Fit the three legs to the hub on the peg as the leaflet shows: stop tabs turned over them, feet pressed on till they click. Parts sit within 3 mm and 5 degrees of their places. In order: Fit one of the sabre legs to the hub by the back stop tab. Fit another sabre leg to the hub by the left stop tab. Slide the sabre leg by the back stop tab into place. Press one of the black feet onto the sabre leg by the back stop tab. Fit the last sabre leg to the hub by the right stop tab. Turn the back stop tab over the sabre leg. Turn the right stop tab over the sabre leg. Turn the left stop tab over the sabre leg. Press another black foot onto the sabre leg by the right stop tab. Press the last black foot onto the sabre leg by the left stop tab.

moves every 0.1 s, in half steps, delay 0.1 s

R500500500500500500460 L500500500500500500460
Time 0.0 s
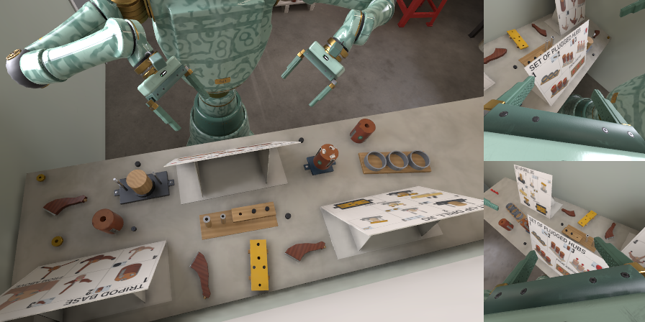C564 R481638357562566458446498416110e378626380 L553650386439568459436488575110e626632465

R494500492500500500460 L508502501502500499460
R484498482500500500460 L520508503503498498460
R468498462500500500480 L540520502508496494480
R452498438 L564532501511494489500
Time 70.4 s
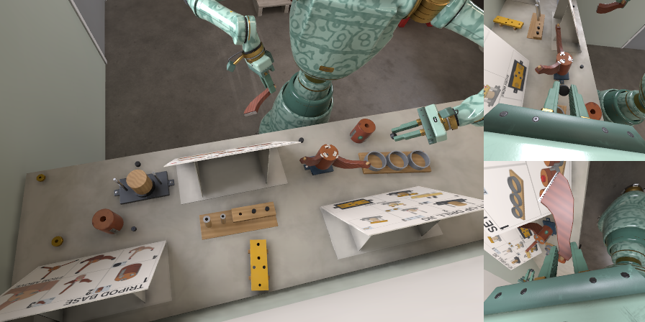C564 R542677411547583471466547581025e472641484 L642680368424565499500500600019e730637420

B484526500
B486522500
B488519500
B490516500
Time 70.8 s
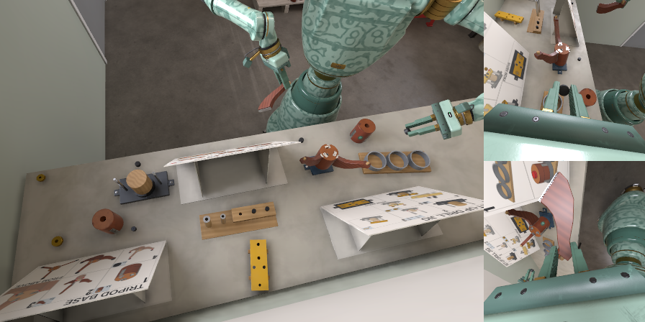C564 R554677415547583471466547581025e485641489 L654680372424565499500500600019e743637425

B493511500
B495508500
B497505500
hold
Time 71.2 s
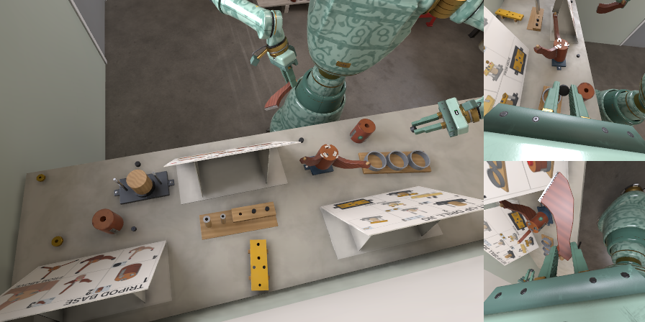C564 R559677417547583471466547581025e491641491 L659680374424565499500500600019e749637427

hold
hold
R514500495498498494500 L486502498
R533500487496496485500 L470504498500498503500
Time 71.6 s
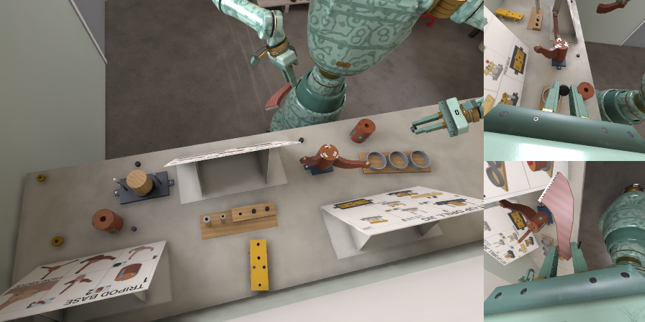C564 R560677417547583471466548581025e492641492 L659680374424565499499500600019e749637427

R558500473492492471500 L445510492499498506500
R579498462489488460500 L423512489499498506500
R590498456489486453500 L412516487501496507500
R594498455488486451500 L409516487499496508500
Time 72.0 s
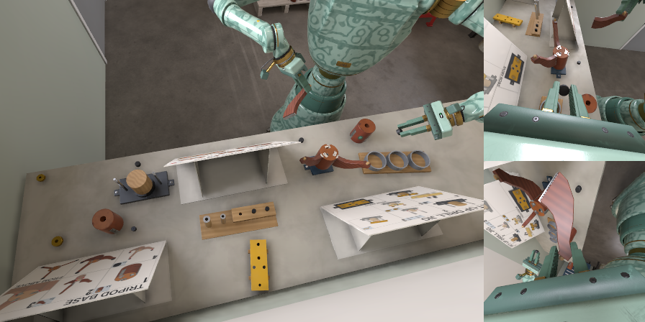C564 R574677410568568471473559576025e494648486 L645683372422562499498500600019e744640420

R597498455486486450500 L412514487499496508500
R592498459488486451500 L420512488499496506500
R576504467488490459500 L443510491499496506500
R556510474491492469500 L466504496
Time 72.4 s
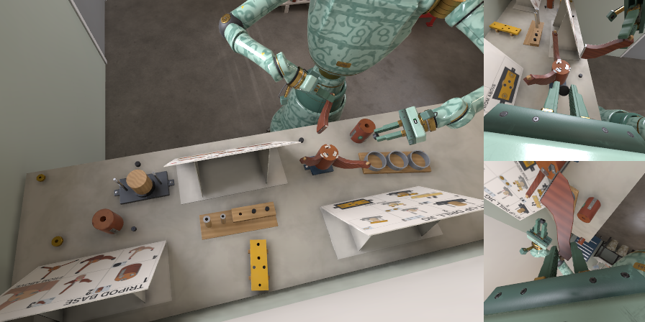C564 R594677400590536476490572568025e503666475 L626686369419558497496500600019e732645411

R533512487495496484500 L484500499
R512512496498500494500
R503508500
hold
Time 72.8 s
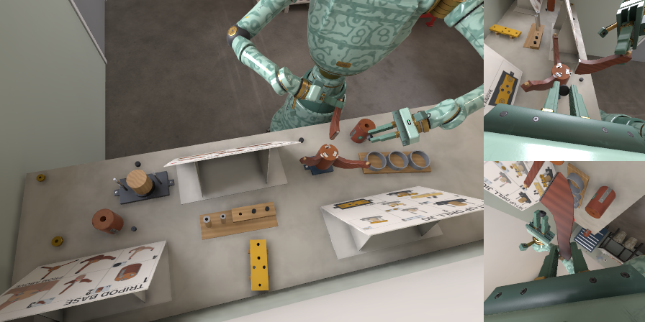C564 R600680398594524477497575566025e511675472 L623687369418557496495500600019e729646409

hold
hold
hold
R497504500499502498500
R496508498499504496500
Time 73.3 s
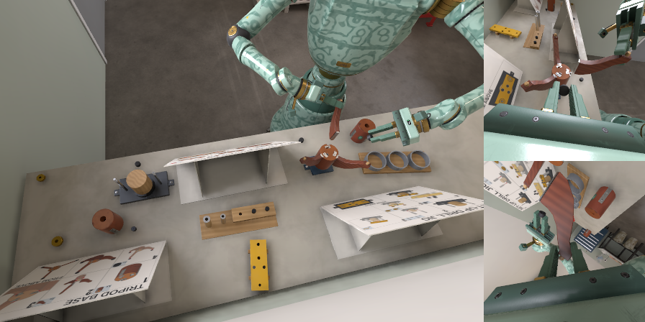C564 R600680398594524477497575566025e511675472 L623687368418557496495500600019e729646409

R496512495498506494500
R496516495498508494500
R498516497499506496500
R499510498
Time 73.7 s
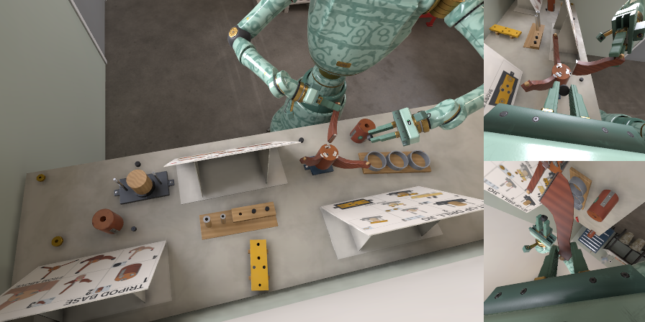C564 R599683397594520472503576565025e512678475 L623687368418557496495500600019e729646409

hold
hold
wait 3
R500500503
R500504503500502500500
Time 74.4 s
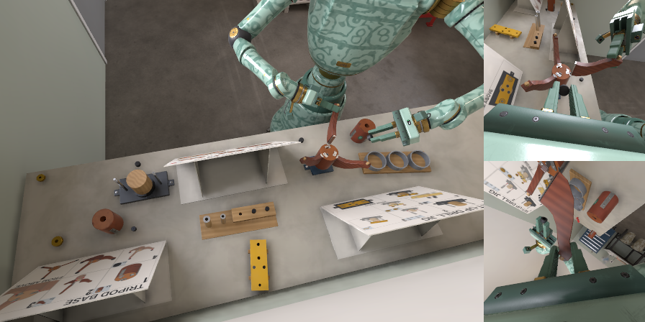C564 R599684396594520472504576565025e512678475 L623687368418557496495500600019e729646409

R500506503
R500506500
hold
R500502497
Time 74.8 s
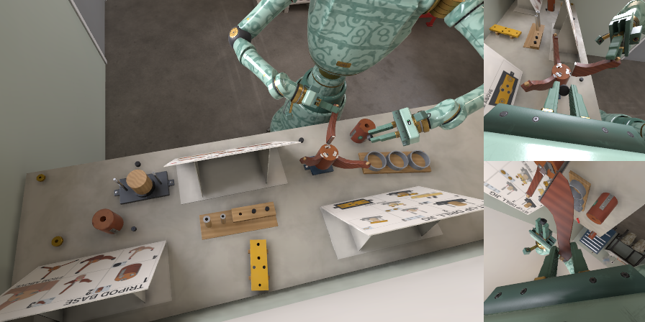C564 R599686396594520471504576565025e512679476 L623687368418557496495500600019e729646409

R500502497
R500506500
R500508503
R500508503
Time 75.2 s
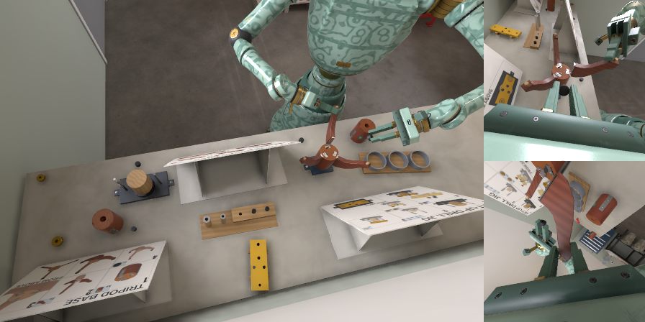C564 R599687396594520471504576565025e513679476 L623687368418557496495500600019e729646409

R501506502
hold
hold
hold
R498504501
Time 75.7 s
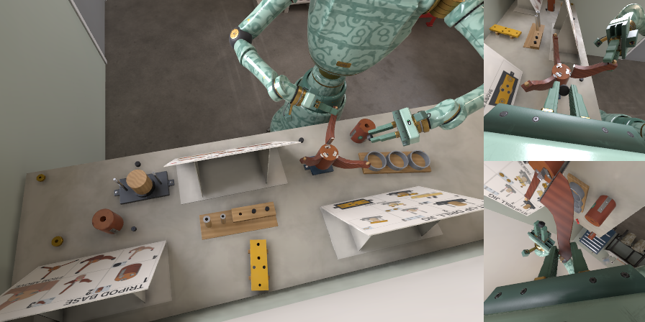C564 R599688396594520471504576565025e513680476 L623687368418557496495500600019e729646409

R498510501
R501520502
R501530502
R500534500
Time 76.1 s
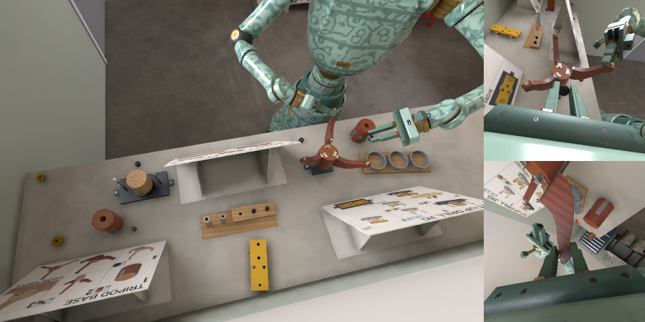C564 R599691396594520471504576565025e514681476 L623687368418557496495500600019e729646409

R500532500
R501526502
R501520502
R500512503
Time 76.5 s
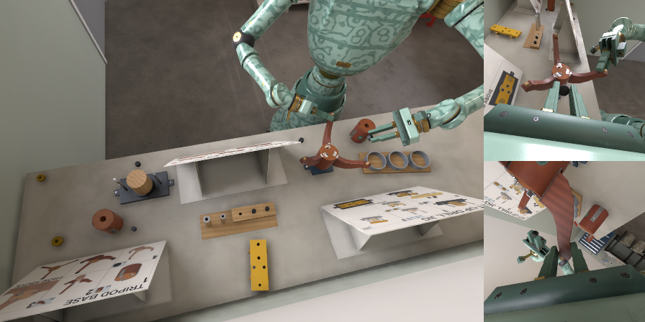C564 R599698396594520471504576565025e516683477 L623687368418557496495500600019e729646409

R498504501
R500502500
hold
hold
R500500500500500500525
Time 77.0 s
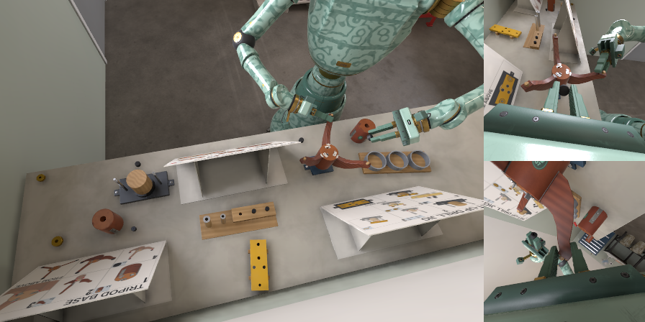C564 R599699396594520471504576564025e516684478 L623687369418557496495500600019e729646409

hold
hold
hold
hold
hold
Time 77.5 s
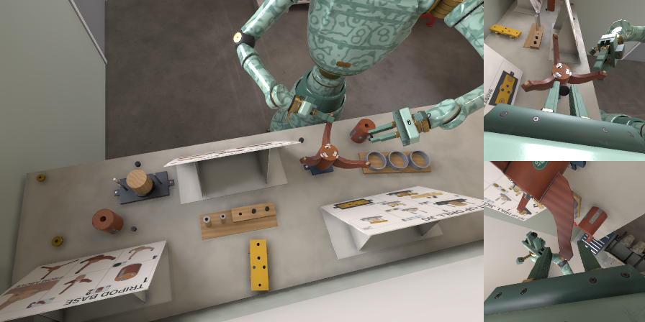C564 R599699396594520471504576565050e516684478 L623687368418557496495500600019e729646409

R489496506
R476494508
R458488515
R449482522498496504460
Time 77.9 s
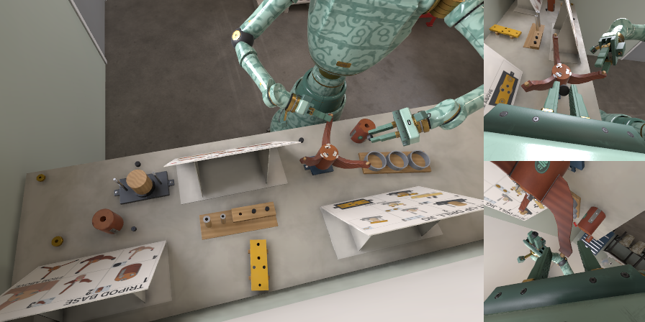C564 R595699397594520471504576565050e515683479 L623687368418557496495500600019e729646409

R456472529493484518460
R474462528488472530460
R492460522482462542486
R506462511476454551500
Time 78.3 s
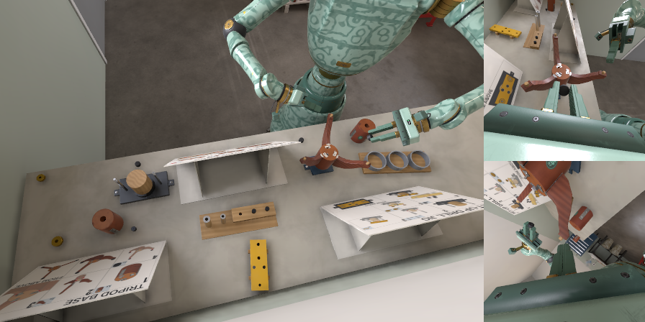C564 R587692403593534482482579558000e507674480 L623687369418557496495500600019e729646409

R512468496474450555500
R514476482476448557500
R513484467474448558500
R513490455474450558500
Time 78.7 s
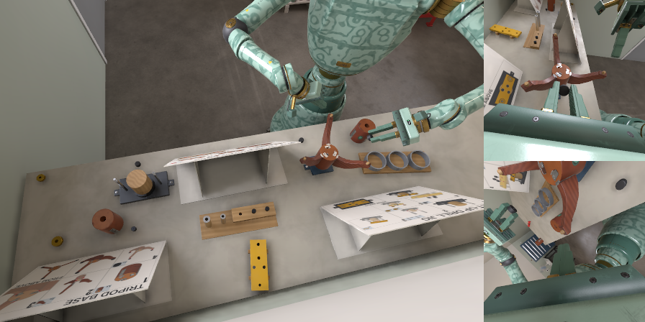C564 R590687401573568505433570527000e507660461 L623687368418557496495500600019e729646409

R516498442476452557500
R516504429476452557500
R519510417474452555500
R520516411476456551500
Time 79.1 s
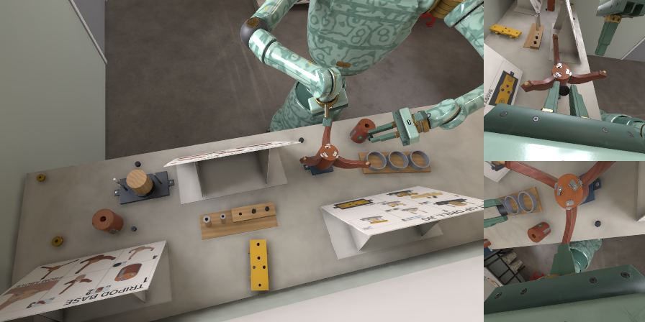C564 R593687387534593510408535485000e522643438 L623687368418557496495500600019e729646409

R518526415479464544500
R517534424483470533500
R512546447489480521500
R506552472493492510500
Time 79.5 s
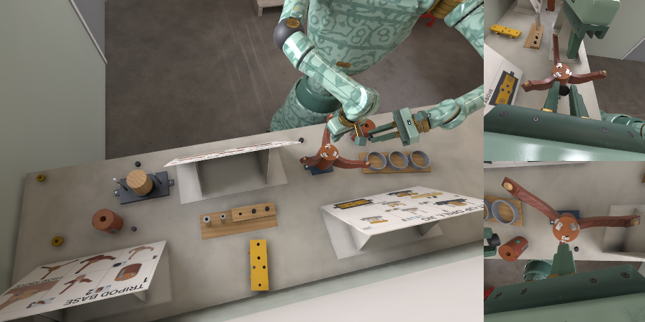C564 R596694369503600503410504457000e547632424 L624687368418557496495500600019e729646409

R503544490495496504500
R502530499
R501516502
R501506502
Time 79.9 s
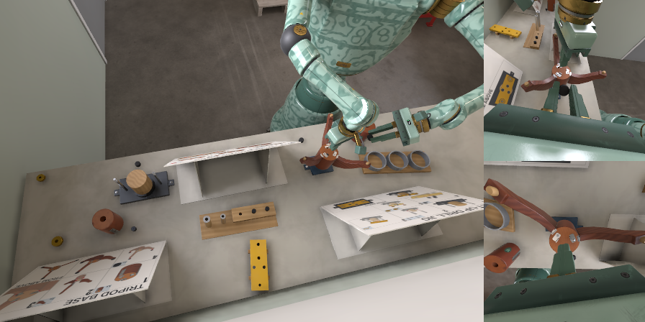C564 R597702366499600501411500455000e553636423 L623687368418557496495500600019e729646409

hold
hold
hold
R500504503
R500510503
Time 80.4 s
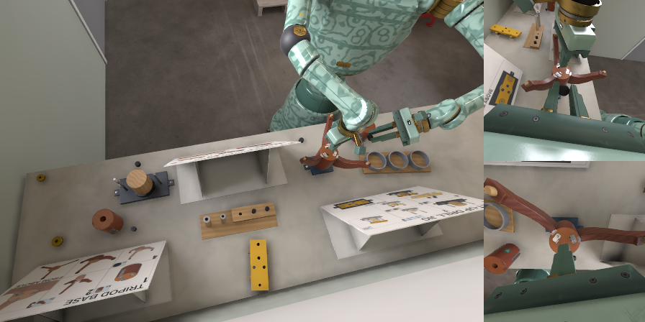C564 R597702367500600500411500455000e552637423 L623687368418557496495500600019e729646409

R498516504
R498518504
R498514501
R498508501
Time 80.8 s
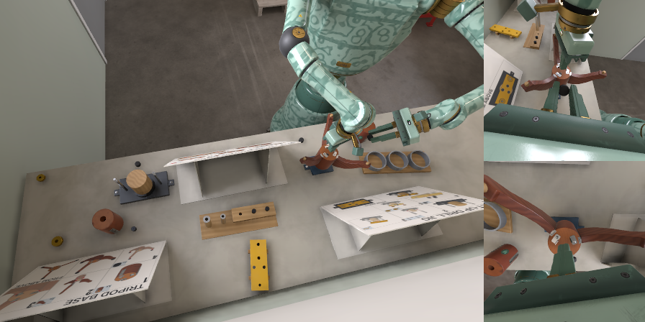C564 R596706367500600500411500455000e552639424 L623687368418557496495500600019e729646409

R500504503
hold
hold
hold
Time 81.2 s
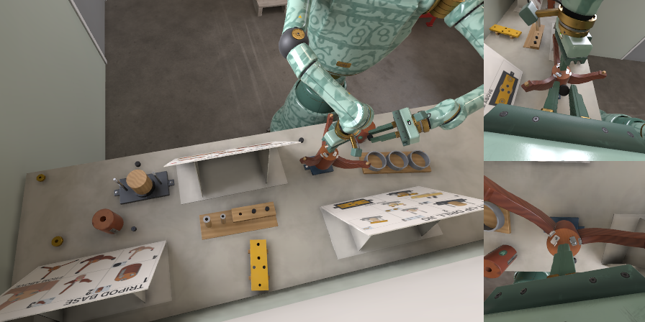C564 R596707367500600500411500455000e552640424 L623687368418557496495500600019e729646409

hold
R500504500
R500510500
R502510496
R503506490
R503502485
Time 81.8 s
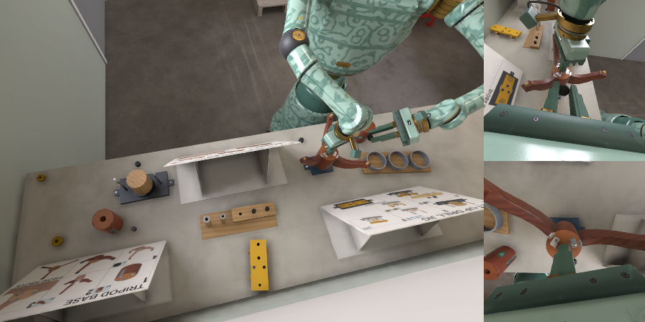C564 R596709367500600500411500455000e553641424 L623687368418557496495500600019e729646409

R504500482
R499498483500508500500
R493498485497516500500
R486498485497522500500
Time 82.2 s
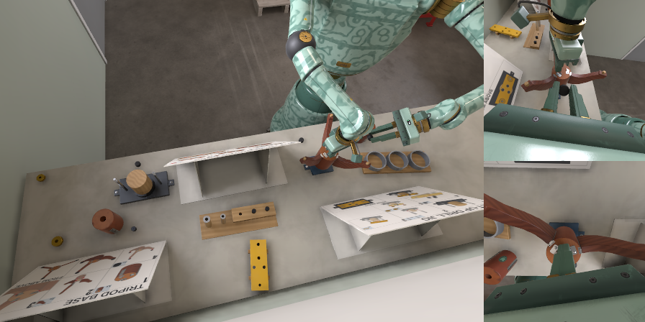C564 R597709363500600501410500457000e558641423 L623687368418557496495500600019e729646409

R482500486500526500500
R480500490500528500500
R480498497500528500500
R484498502500524500500
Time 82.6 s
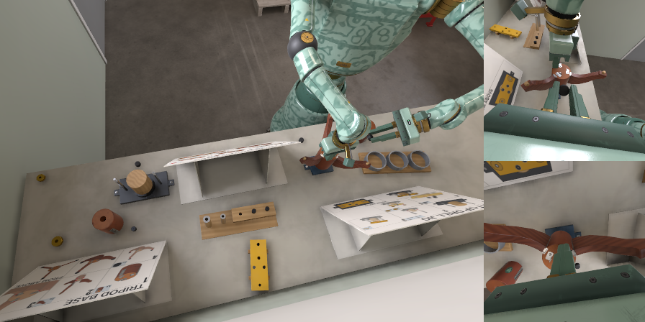C564 R594709360500600500403500475000e559642423 L624687368418557496495500600019e729646409

R488498504498518501500
R497496502498510501500
R504494502500502500500
R508488504502502499500
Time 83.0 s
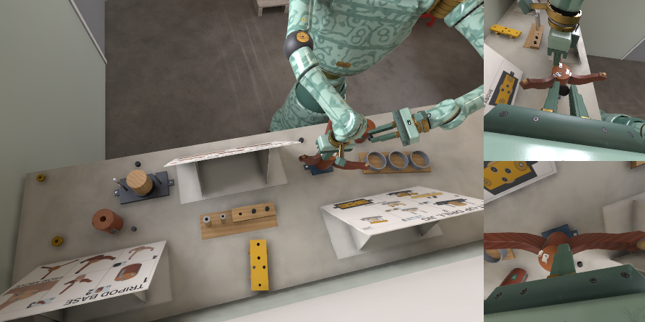C564 R591709360500600500401500489000e556642423 L623687368418557496495500600019e729646409

R509486511500506500500
R507488525500514500500
R504494535500520500500
R502498529500518500500
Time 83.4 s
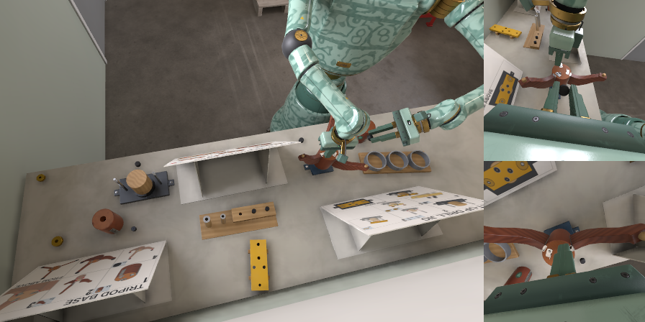C564 R593707363500600500400500495000e553640423 L623687368418557496495500600019e729646409

R499500518502512499500
R500500510503506500500
hold
R501498502500500500500
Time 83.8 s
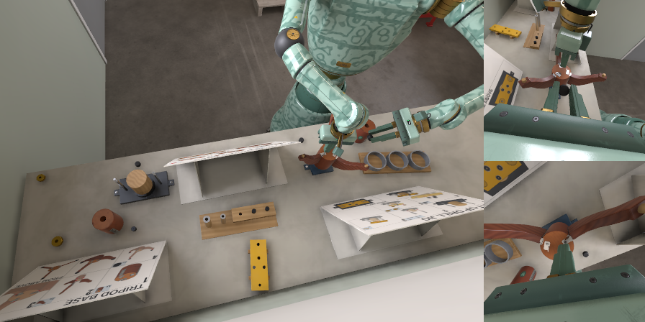C564 R593707367500600500400500505000e549641425 L623687368418557496495500600019e729646409

hold
hold
R500502503500510500500
R500506503500516500500
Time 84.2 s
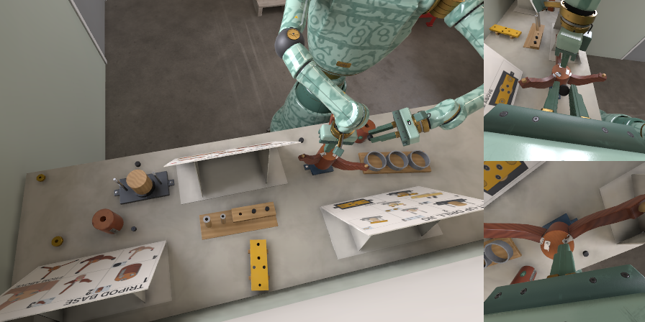C564 R593707367500600500400500506000e549641424 L623687368418557496495500600019e729646409

R501508504500514500500
R501510507500510500500
R497508512500512500500
R495504519500516500500
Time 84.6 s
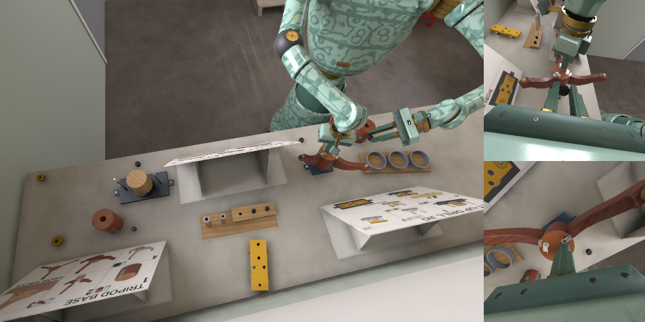C564 R593709368500600500401500516000e549642425 L623687368418557496495500600019e729646409

R496500521500520500500
R500500523500524500500
R504500522500528500500
R510500520500530500500e494514505
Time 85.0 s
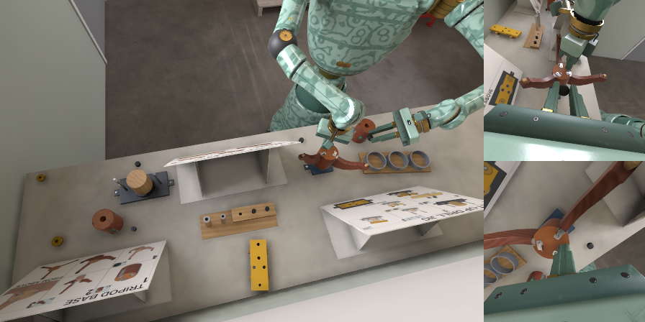C564 R592709373500600500406500533000e544643426 L623687368418557496495500600019e729646409

R509500515500524500500
R507498509502518499500
R502496503
R499492498
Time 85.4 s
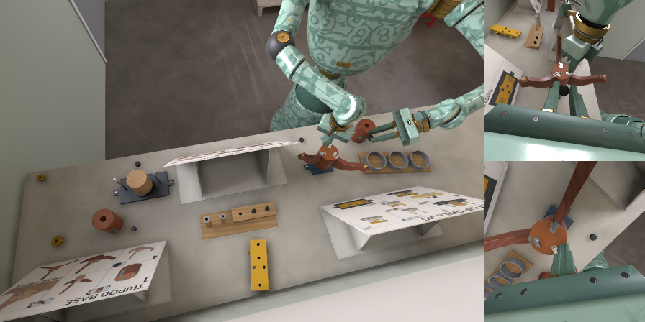C564 R594709375500600500413500549000e543645427 L623687368418557496495500600019e729646409

R499488493500502500500
R503486488500506500500
R514488482500514500500
R524494479500520500500
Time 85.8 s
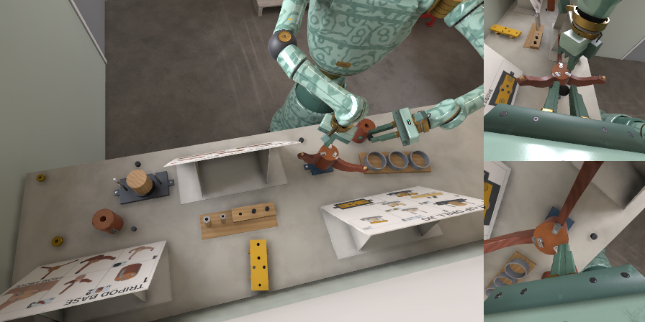C564 R594707373500600500415500552000e544644427 L623687368418557496495500600019e729646409

R522498483498518501500
R514498489498512501500
R506498495500506500500
R502500499
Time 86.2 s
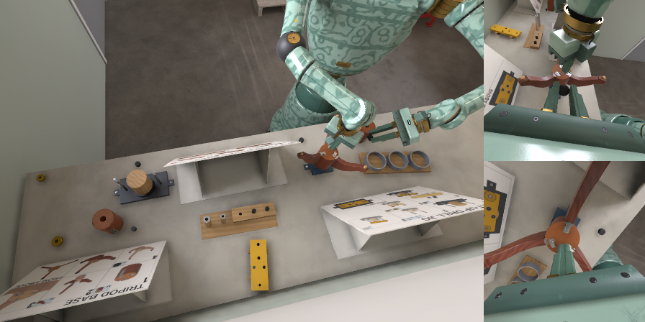C564 R598706370500600500421500562000e551644425 L623687368418557496495500600019e729646409

hold
hold
hold
R501504502500508500500
R503510500500514500500
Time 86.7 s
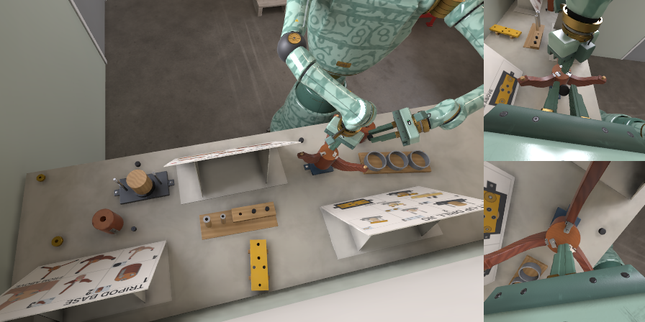C564 R599707369500600500421500562000e551644424 L623687368418557496495500600019e729646409

R504512499500512500500
R506510498500508500500
R512506496498510501500
R516502495498516501500
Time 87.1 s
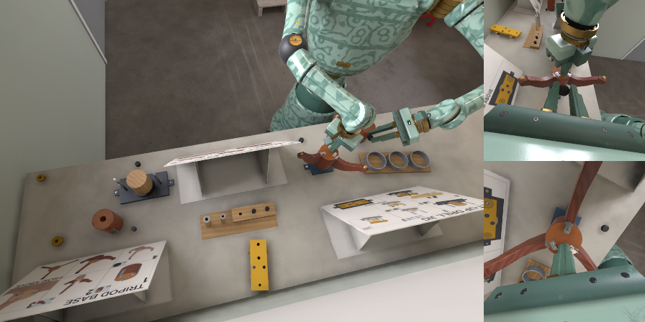C564 R600709369500600501427500569000e553646424 L623687368418557496495500600019e729646409

R518500491500522500500
R519500488500524500500
R515500486499528498500
R509500485499528498500
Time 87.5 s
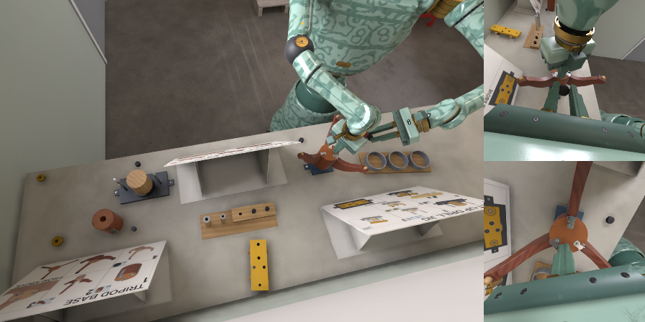C564 R603709367499600500439499579000e559646424 L623687369418557496495500600019e729646409

R505498486500524500500
R500498490500518500500
R500496497
R498492504
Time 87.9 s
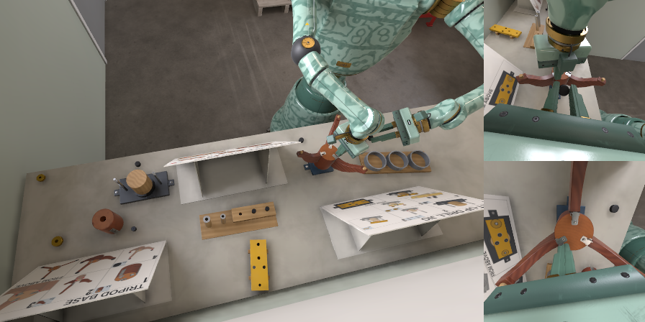C564 R605709364500600501455499589000e563646423 L624687368418557496495500600019e729646409

R497480510498498501500
R495466516
R493452520500498500500
R490446520
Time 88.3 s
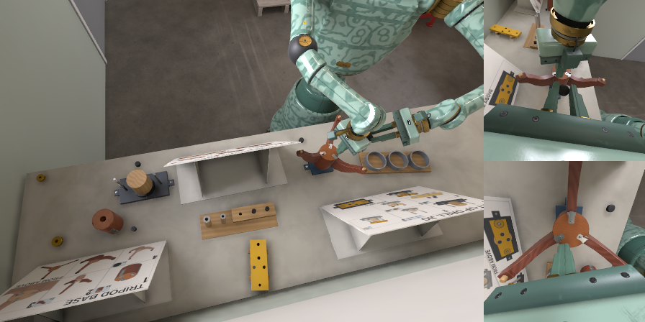C564 R604705366500600500454500589000e559644423 L623687368418557496495500600019e729646409

R491456517
R494470512
R498486507
R500494503
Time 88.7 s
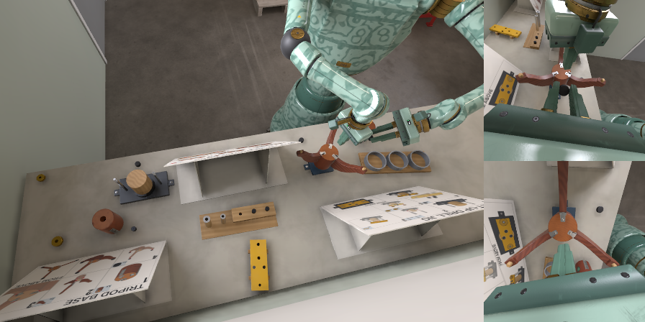C564 R602696369500600500454500589000e553639423 L623687368418557496495500600019e729646409

hold
hold
hold
R505492509500492490540
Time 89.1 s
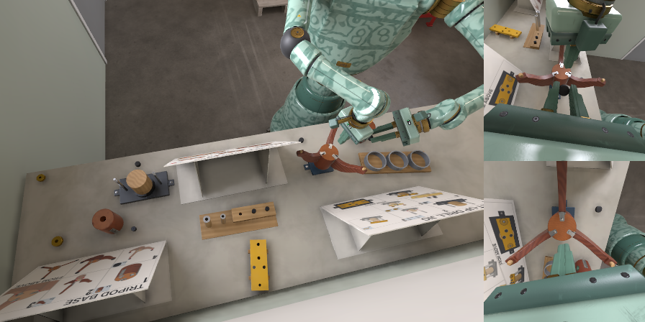C564 R602695370500600500454500589000e553639423 L623687368418557496495500600019e729646409

R512482519500484480540
R521470537499470466540
R529458551496458450519e430536527
R528450556492456443500e430552537
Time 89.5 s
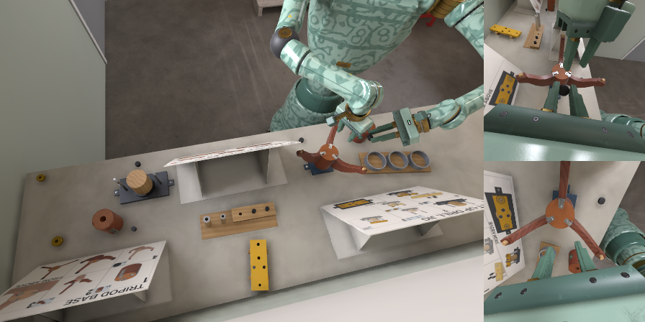C564 R606690375520598501440512579050e545641426 L623687368418557496495500600019e729646409

R527448558488456439500
R521448557481460436500
R510450553474468437500
R497452545468476439500
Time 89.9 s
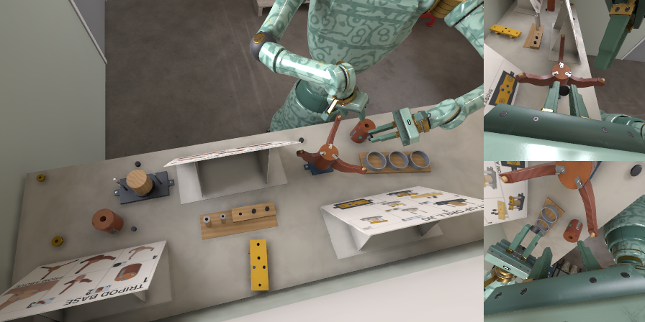C564 R611679388561579502433550555050e531653435 L623687368418557496495500600019e729646409

R483452541462482438500
R467456533456492440500
R448462525451504447500
R428472515450514455500
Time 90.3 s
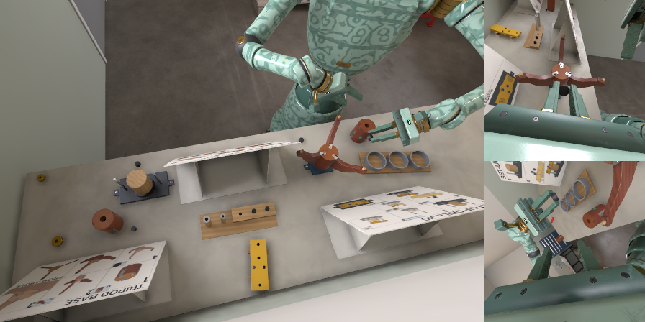C564 R606669396589544490460588526050e519670454 L623687368418557496495500600019e729646409

R412484507450524465500e476558620
R404496501456530476500e485546615
R399506497462534487500e491532606
R395516495466536496500
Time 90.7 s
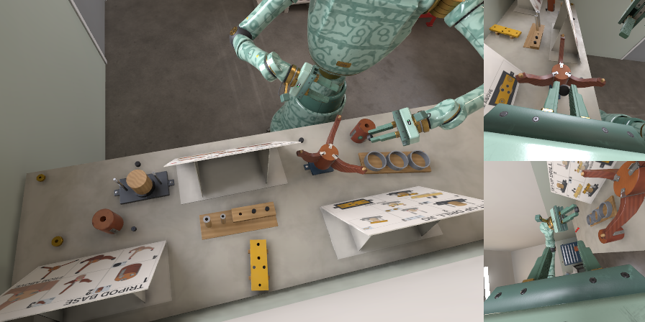C564 R586666397591515461483599497050e513682479 L623687368418557496495500600019e729646409

R396524497474536502500
R397530494481536507500
R395536495483536511500
R398540498487534515500
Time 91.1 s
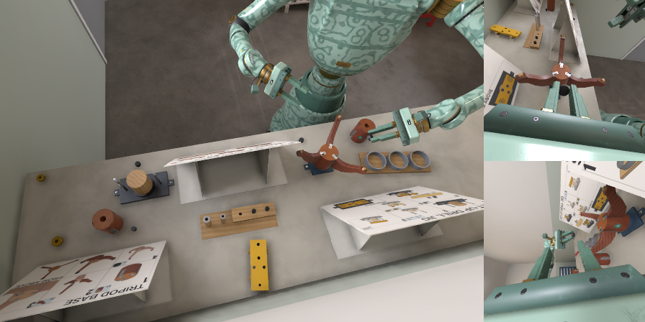C564 R563671396577508436477596484050e512684499 L623687369418557496495500600019e729646409

R398544503492534519500e506500556
R399544507494532522500e505498552
R401546509498532524500e503494546
R400548511501530524500
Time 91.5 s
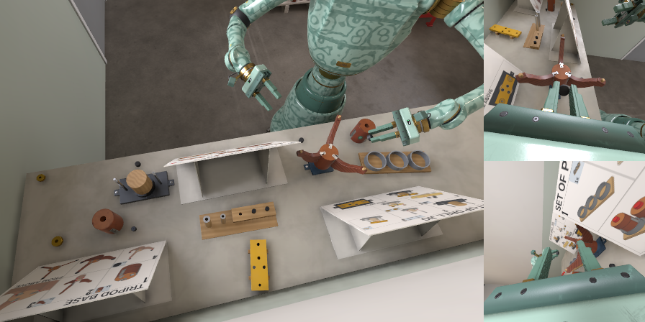C564 R540681397557514419458590486050e513684512 L623687368418557496495500600019e729646409

R400550514502528526500
R398552518505528529500
R399550523508526529500
R401550526508526529500
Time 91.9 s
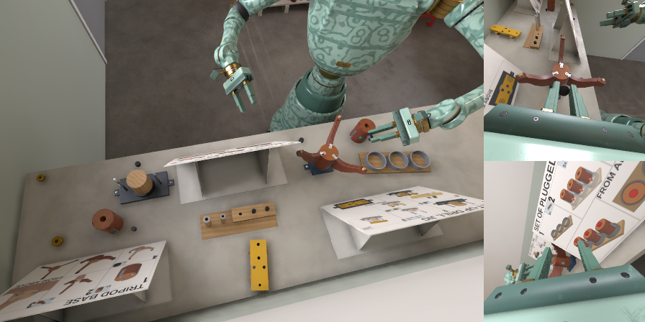C564 R518691401535525410439579499050e513681520 L623687368418557496495500600019e729646409

R401548529510526530500
R400546534513524530500
R401544539513522530500
R402546540515522529500
